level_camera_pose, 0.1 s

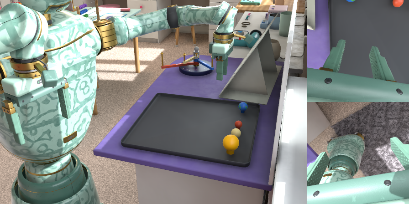R -250 376 633, 0 100 0, -60 0 -80, 110. L 219 508 1154, -1 100 -3, -43 -3 -90, 44. Base. Camera 671, -2 47 88, 100 5 0
R437594408500600500440500420110 L555627538499600497457497410044 B500500500

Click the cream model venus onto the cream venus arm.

L556628525499600497453497412044
